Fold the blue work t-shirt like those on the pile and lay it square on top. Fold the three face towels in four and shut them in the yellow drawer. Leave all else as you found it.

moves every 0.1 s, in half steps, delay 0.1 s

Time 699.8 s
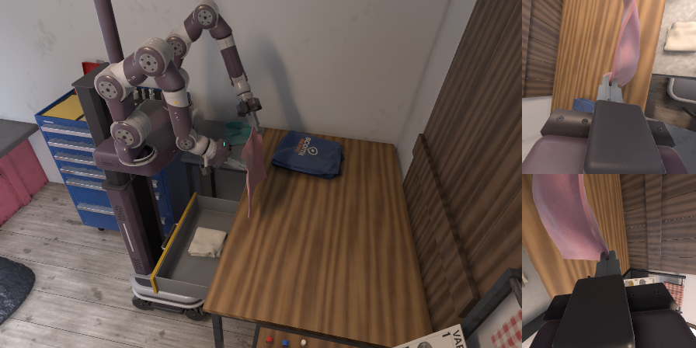C540 R492688487583555511556418489003e427589483 L503688546536572441418554516003e452584580

hold
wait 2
B499495500
B497486500
R496498495500500500500 B494475500
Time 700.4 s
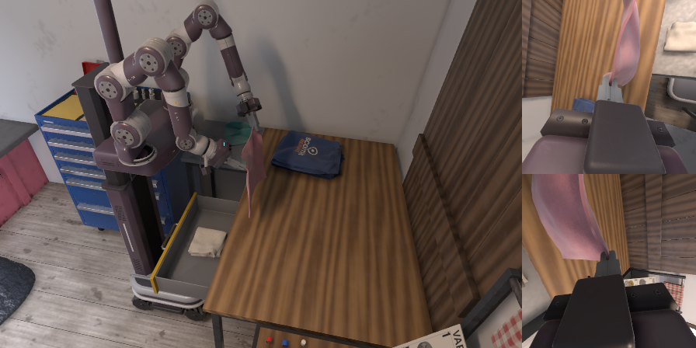C540 R492688487583555510556418489003e427589482 L503688546536572440418554516003e452584579

R493498490 B492465500
B491457501
B489450501
B487444500
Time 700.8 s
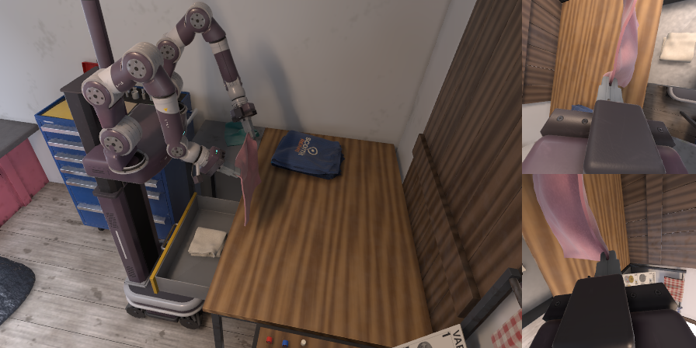C540 R485688473583555511556418489003e421589468 L497688532536572441418555516003e446584565

B486440500
B486437501
B486436501
B486435501
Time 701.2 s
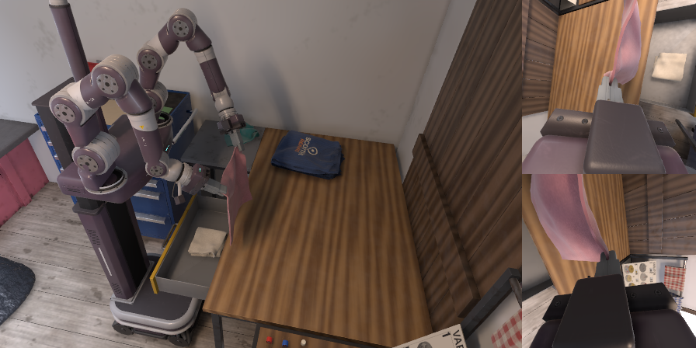C540 R475688449583555511556418489003e410589444 L486688507536572441418554516003e435584541

B486437500
B486441500
B488447501
B490455501
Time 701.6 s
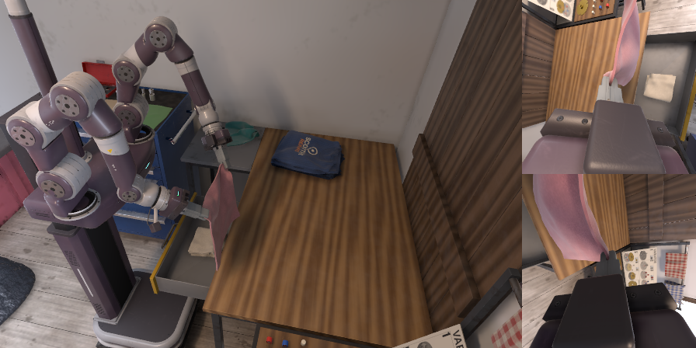C540 R463688422583555511556418489003e399589418 L475688481536572441418554516003e424584515

B491462500
B493471500
B496480500
B498490500
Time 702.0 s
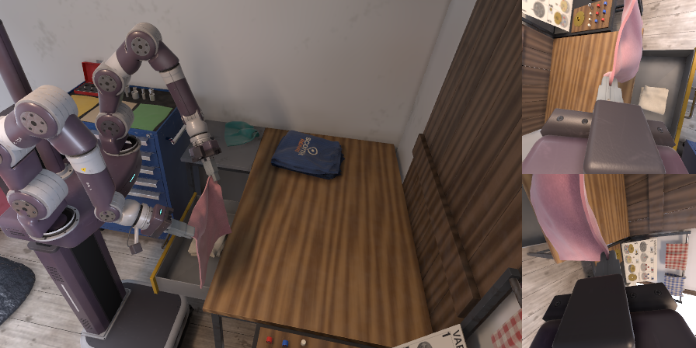C540 R456688406583555511556418489003e392589402 L467688465536572441418555516003e417584499

hold
hold
hold
hold
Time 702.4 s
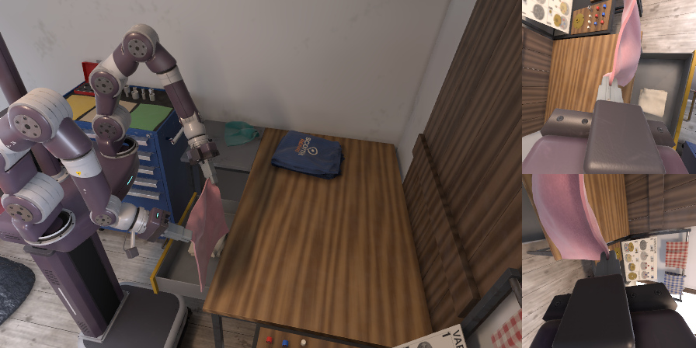C540 R456688404583555511556418489003e391589400 L467688463536572441418554516003e416584497

hold
hold
hold
hold
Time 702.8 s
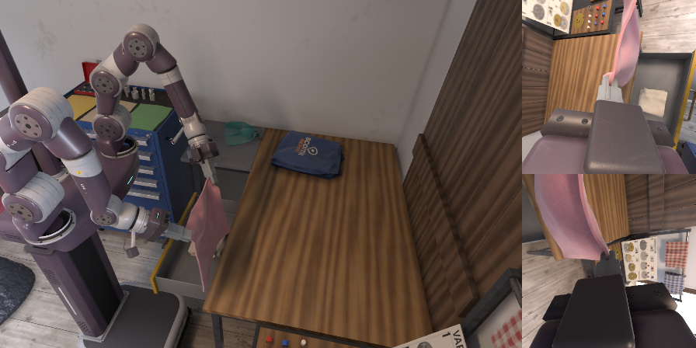C540 R456688404583555511556418489003e391589400 L466688463536572441418554516003e416584497

hold
R493502498 L494500499
R489504491e507502492 L489504495
R481510484500500500500e515504484 L484512492
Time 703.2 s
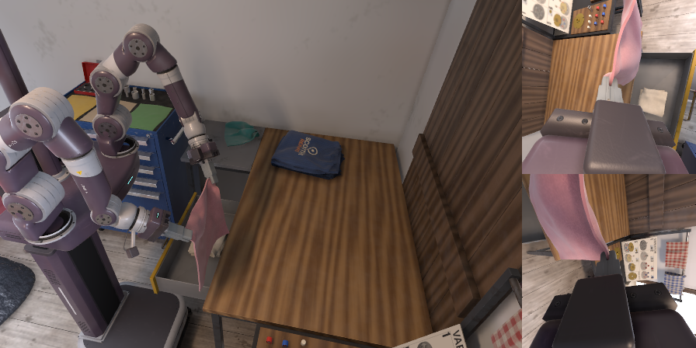C540 R455688404582555511556418489003e391589399 L466688463536572441418554516003e416584497

R475518476501500502500e521508477 L480518490
R473528473500502503500 L479528488
R473536470500502503500 L479536488503498500500
R481540477 L484540492
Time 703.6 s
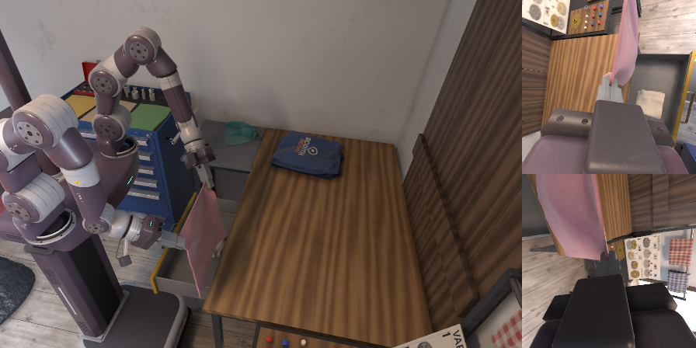C540 R451693399582557511558419489003e395591395 L463693461536572441418555516003e417587495

R488544487500500503500 L491544494
R498552494 L500550497
R508556497 L508554501
R516546495 L516544501
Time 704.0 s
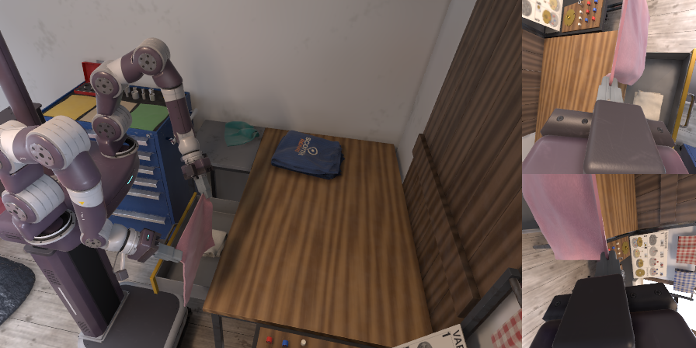C540 R448703396581558511559420489003e403601389 L461703458536573442417554516003e424594493

R522532494 L522532499
R533518491 L534520495500498497500
R546512489 L549512492502498496500
R553510488 L553510491502498496500
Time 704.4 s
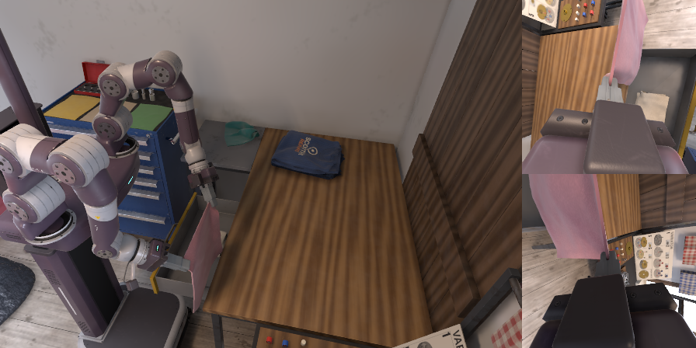C540 R454711395581558511559420489003e409609388 L467711458537573442418555516003e431602492

R553512488 L554512493
R549518489 L551518492500498497500
R543524491 L545524494
R540528491 L541528495500498497500
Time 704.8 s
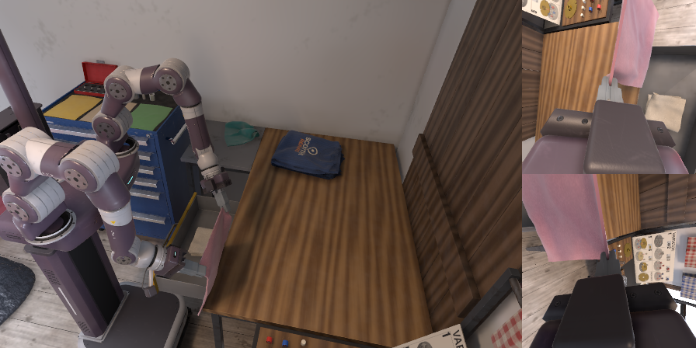C540 R466715392581558511559420489003e414613387 L479715455538573443419556516003e437607490

R540532491 L541532495
R539534492 L541532495500498497500
R539534492 L541532495
R539532492 L540532493500498497500
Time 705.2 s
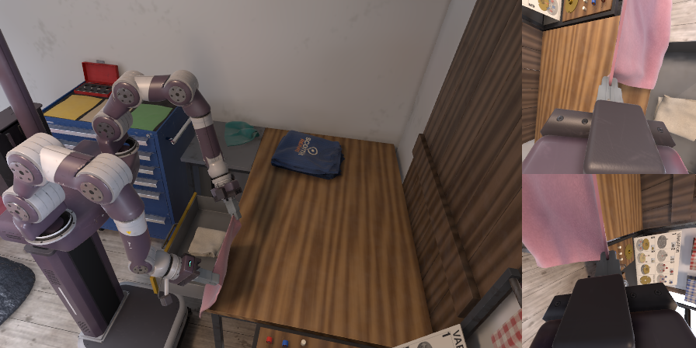C540 R475723391581558511559420489003e420621387 L488723453540572443419557516003e443616489

R540530491 L540532493502498496500
R540530491 L541532495502498496500
R539532492 L541532495500498497500
R540530493 L541530495500498497500
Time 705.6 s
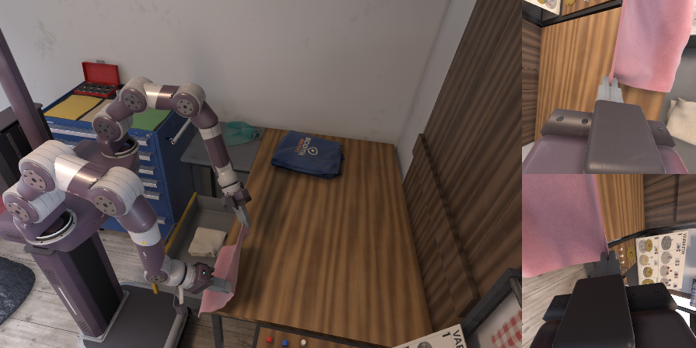C540 R484731389581558511559420489003e424629386 L497731452541572444420558516003e448625487

R539530492 L539530496500498497500
R532524494 L534524495499498496500
R524518495 L528518497
R516510498 L517510500500498497500
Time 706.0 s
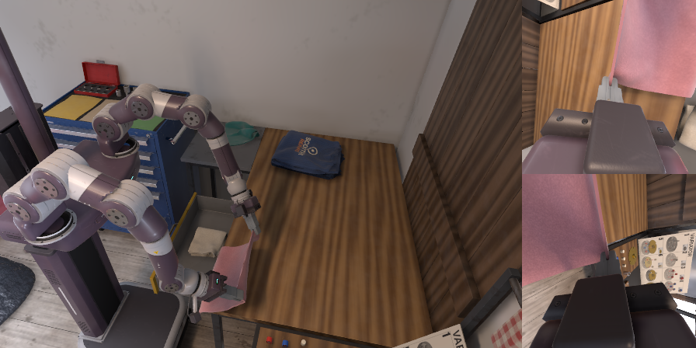C540 R493738387581558511559420489003e428638386 L506738450543571444421559516003e451634486

R509506499 L508506501
R504500499
L501498502
hold
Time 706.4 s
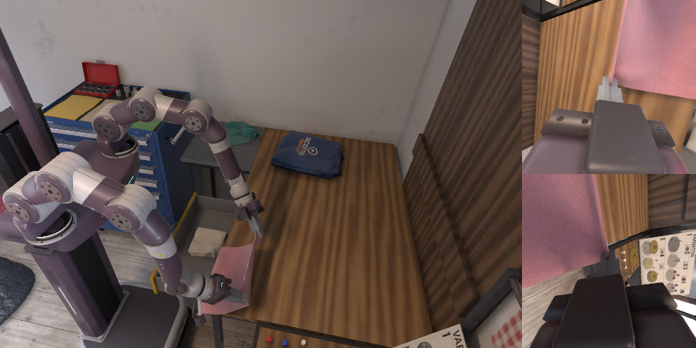C540 R496740387581558511559420489003e429641386 L508740450544571445421560515003e452637486

hold
hold
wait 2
R502498499 L501498502
R505498496 L506498498
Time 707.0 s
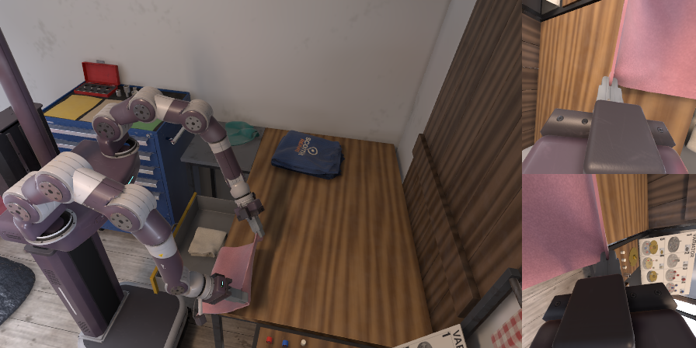C540 R496740387581558511559420489003e429640386 L509740450544571445421560515003e452637486

R510500493 L512498493500500497500
R516502491499502498500 L516500491
R519500491 L520500490500498497500
R519500491500500497500 L520500490
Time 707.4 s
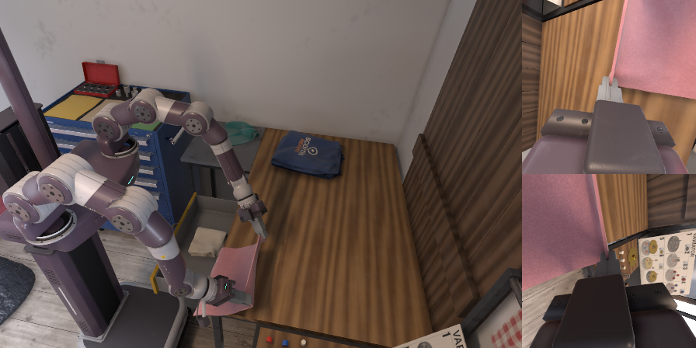C540 R499741385581558510559420489003e430642385 L512740448545571445422561515003e453639485

R512500493500500497500 L512500493
R505498496 L506498495499500498500
R500496497499500498500 L502498499
hold
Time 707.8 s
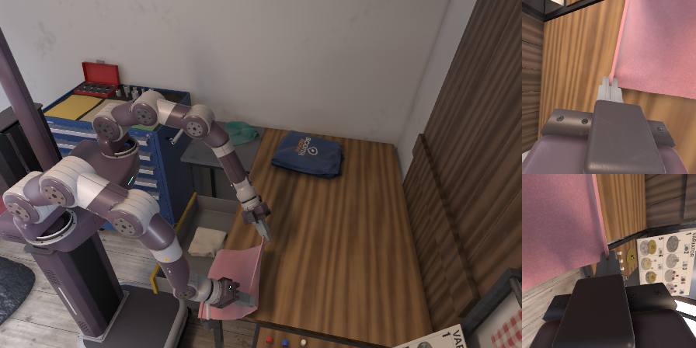C540 R502741384582557510558419488003e430644385 L515741446545570445422561515003e453640484

R498498501
hold
hold
R502498499 L504496499
R506498498 L508496497
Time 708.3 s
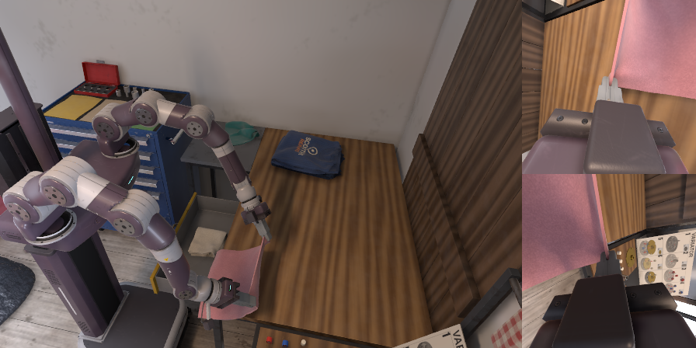C540 R502741384582557510558419489003e430644385 L515741447545570445423561515003e453641484

R502500499 L500498497499500498500
R490500500499500498500 L490500500500500497500
R468500504499500496500 L468500504500500497500
R449498505 L445500506499498496500
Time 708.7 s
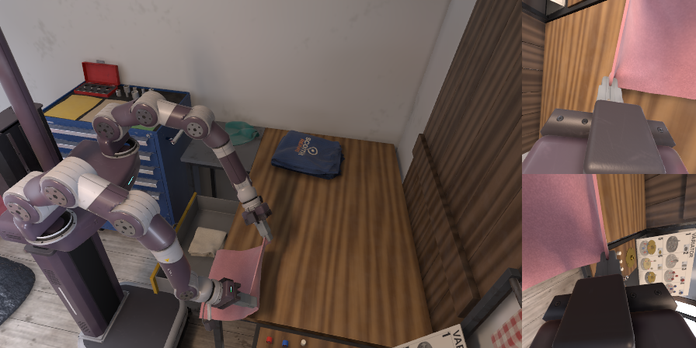C540 R502741384582556510557419489003e430644385 L516741446546570445423562515003e453641484

R440500506499500496500 L436500507501498494500
R440504506498500494500 L436502507
R445510506498500494500 L440510506500500497500
R449514505500500493500 L448514506501498494500
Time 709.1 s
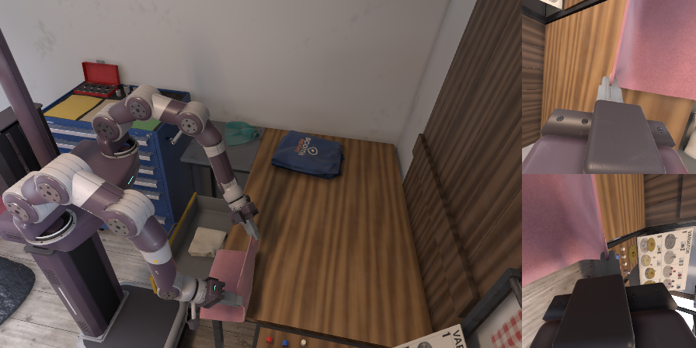C540 R490742385584554510555417490003e427643384 L503742447549569447425564514003e450637483

R449518505500500493500 L449518505
R451522504498500494500 L449522505500498497500
R454524504498500494500 L452524505502498496500
R456526505499500491500 L454526504502498496500
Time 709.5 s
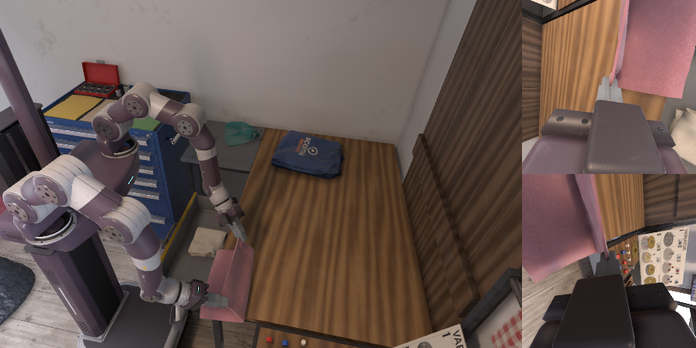C540 R479746386586550509551415490003e425648382 L492746448552568448426566514003e447639482

R456530505499500491500 L455528506501498494500
R458530503499500491500 L458530506501496494500
R466526505499500491500 L466528505502498496500
R474524504 L472524503502498496500
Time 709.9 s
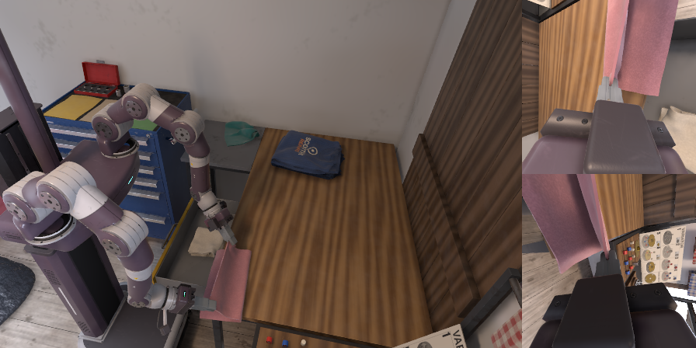C540 R470753387589545509546411491003e422658380 L482752449555567450429569513003e445645480

R484516502498500497500 L481514501
R490508500 L490508503
R494502499
R496500501502500499500
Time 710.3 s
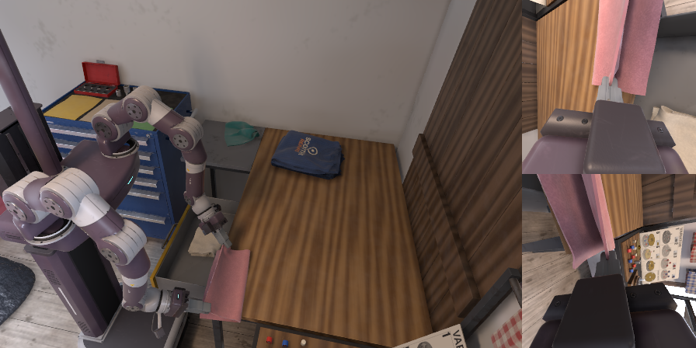C540 R466757387590542509543410492003e420664380 L478757449556567451429570514003e444649478

Re497504500 L498498501e471502508
R498498501
hold
hold
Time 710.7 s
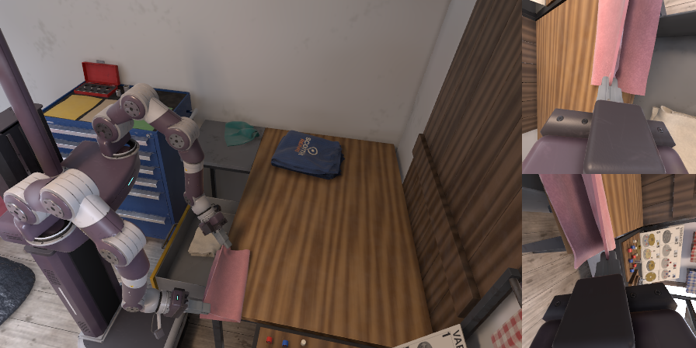C540 R466757387590542509543410491003e420665379 L478757450556567451430570514003e440650479

hold
hold
R500498500
hold
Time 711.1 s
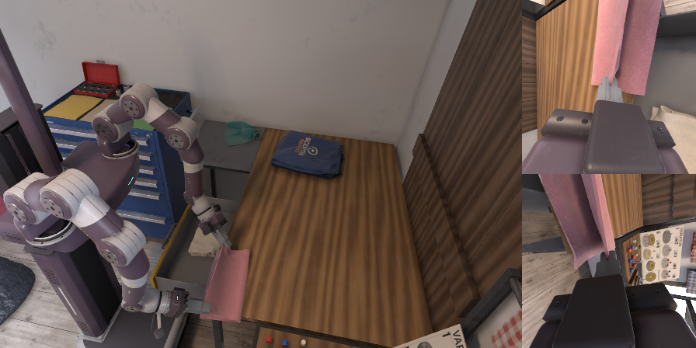C540 R466757387590542509543410491003e420664379 L478757450556567451429570514003e440649479

hold
L496500501
R498500501 L493500500
R496502501499500498500 L488502501
R494506499 L484504502500500500500
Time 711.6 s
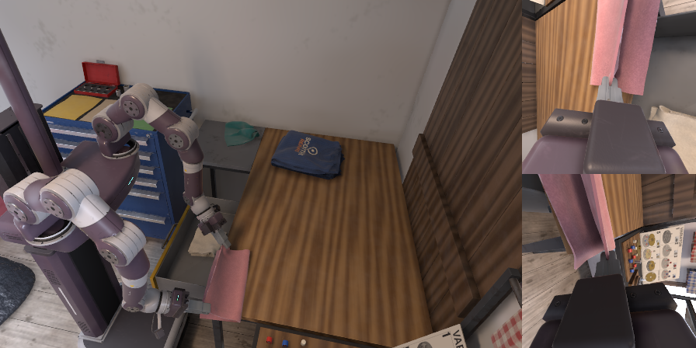C540 R466757387590542509543410491003e420665379 L477757450556567451429570513003e440650479

R494508499499500498500 L478508501503500500500
R493510498 L476512500503498500500
R493514498499500498500 L474514502501496502500
R492514499499500496500 L477514502504496502500
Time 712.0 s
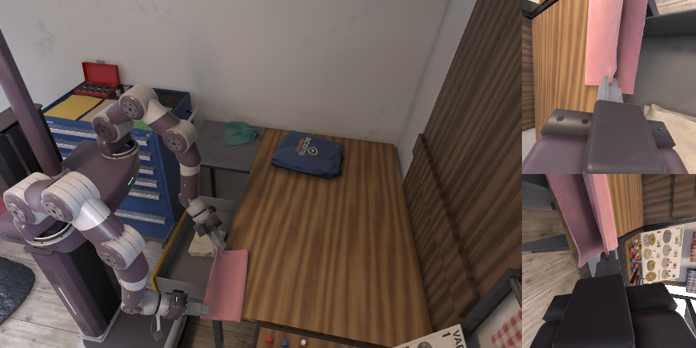C540 R465760386591541509542410492003e419667379 L473760450556568453429569514003e439651478

R494512499 L481514501504498502500
R494510499499500498500 L484512502503498500500
R496506501 L488508501
R496504501 L494504499
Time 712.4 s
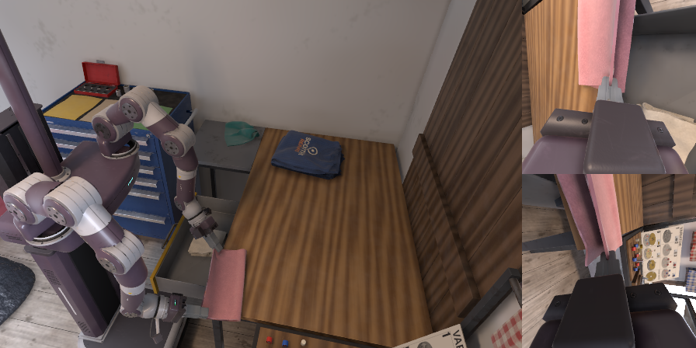C540 R464763386591540509540409493003e418672378 L469763449556570456428568514003e438653475

L497502502501500502500
R500498500
L498498501
hold
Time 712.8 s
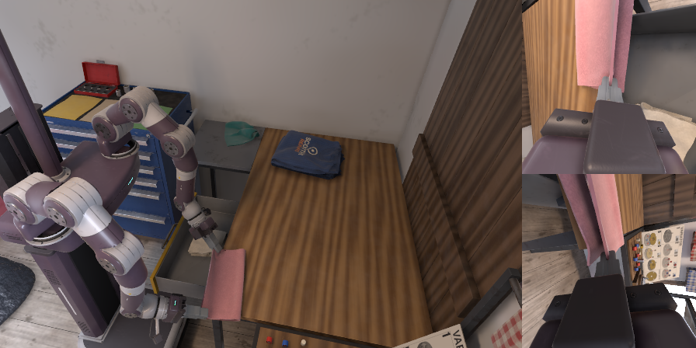C540 R464763386591540509540409493003e418672378 L468763450556570456427567514003e437654475

hold
R498496501 L501494502
R501492502 L503490500e492492506
R503484500500500500500e503496500 L506482501497500500500e490486510
R503478500501500502500 L508476501497502500500
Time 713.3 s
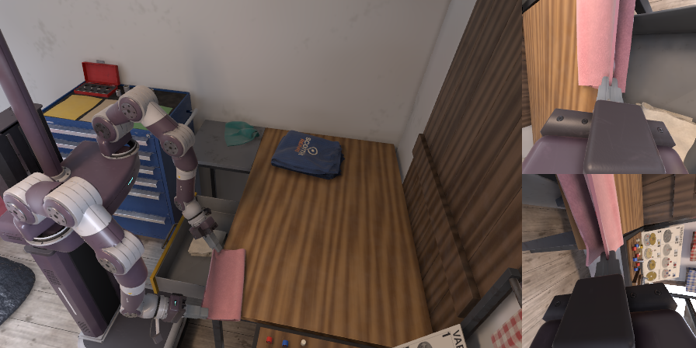C540 R465763386591540509540409493003e418672378 L469762449556570456427567514003e437653475

R507474502501500504500 L516468501497504500500
R511470502501500504500 L520464500496504501500
R516468501e507478500 L524464500496502501500e485470521
R517470500502500503500 L526466498496502501500
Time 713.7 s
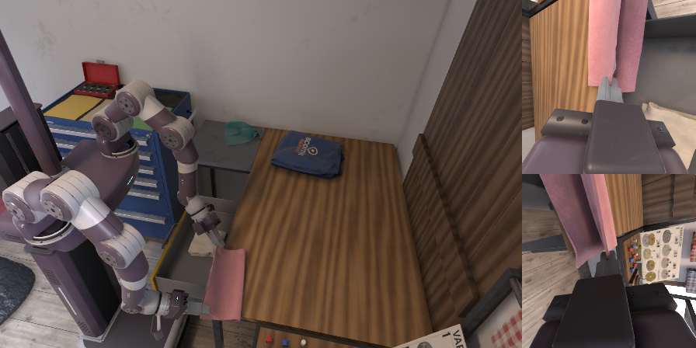C540 R466757386590542509543410492003e420665379 L472756449555569453427567514003e437647478

R519470499501500504500 L528466497
R524472500500500503500 L530468498
R530472498500500503500 L533470498
R532472496 L536472499500502503500e500482510
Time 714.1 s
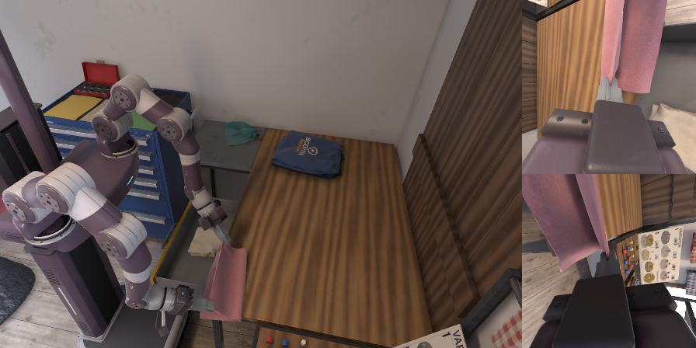C540 R471751386589544509545411491003e422657380 L479749449554569451427567514003e436641480

R533474498501500502500 L538472497
R535476497502500503500 L538474497
R535480497 L539480496
R533486498500500503500 L539486496
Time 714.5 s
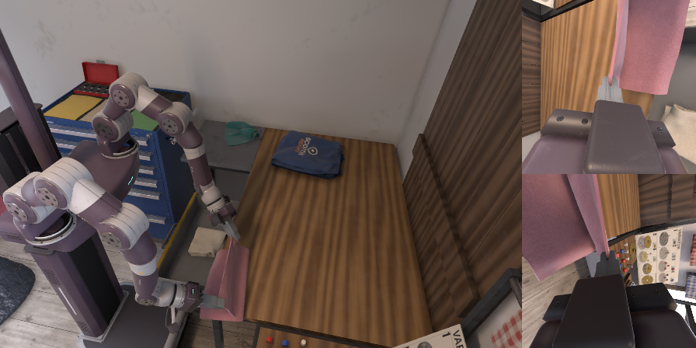C540 R479746385588546509547412490003e424651381 L488743448553569451426566514003e436637482

R533492498 L542492497
R529496499 L540498498
R510500500 L520504500
R493502500499500498500 L494508502
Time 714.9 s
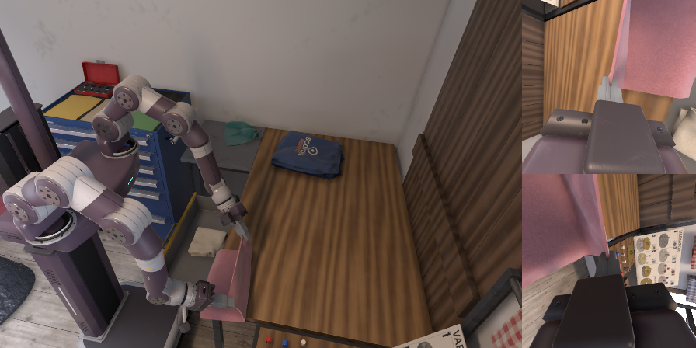C540 R487744385588547509548413491003e426649383 L497742447552569451426566514003e440638482

R474508502 L471514504
R462514503499500496500 L456518505500498497500
R458518503 L454520504
R460520502499500496500 L454524504500498497500
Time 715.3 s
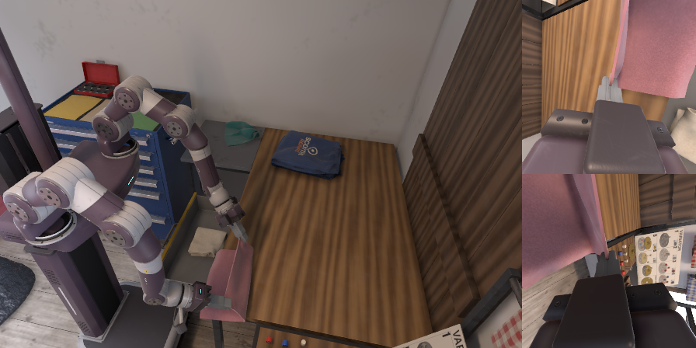C540 R482746385588546509547412491003e425651382 L493745448553569451427567514003e438640482

R462524503499500496500 L458526503
R468526504498500494500 L465526503500500497500
R468528504498500494500 L466528505
R468528504498500494500 L466530505500498497500
